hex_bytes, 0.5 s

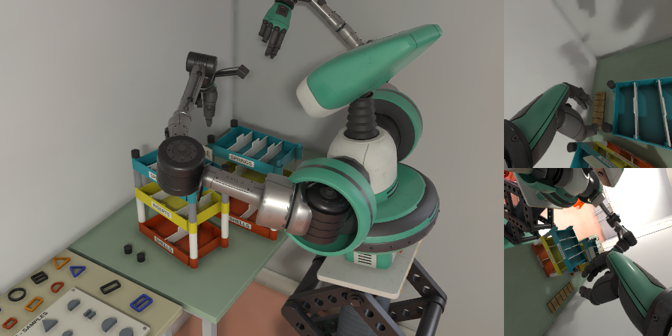R 75 545 1512, -32 95 -2, -11 -6 -99, 16, tips 15 31 124, 24 63 126, 6 62 126, -10 41 66, -22 39 60. L -96 666 1312, 0 100 0, 5 0 -100, 38, tips 15 -20 125, 23 -73 125, 6 -73 126, -10 -40 66, -22 -40 58. Base. Camera 978, 2 53 84, 100 -3 0

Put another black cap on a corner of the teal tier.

800800800800800800D458008008008008008008008008008008008008008008003B2C2373880580C9EF9A0800800800800800800800800800800800800800800800800800800
